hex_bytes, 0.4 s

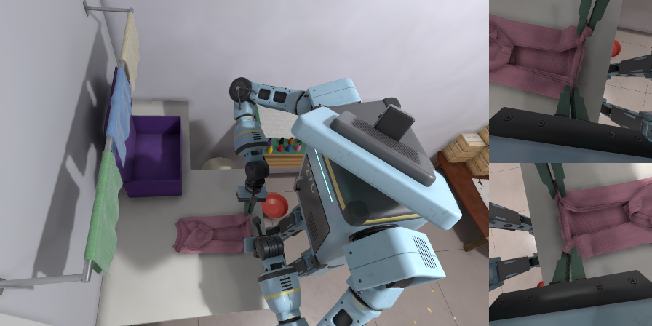R 160 1085 496, -4 91 -41, -99 -10 -12, 6. L 173 1085 374, -14 91 39, 99 10 12, 5. Base. Camera 1139, 11 82 56, 99 -13 0

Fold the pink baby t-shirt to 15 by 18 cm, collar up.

89896B6A684D801822EF78A16A26A97B17FE7D7F8B800800800
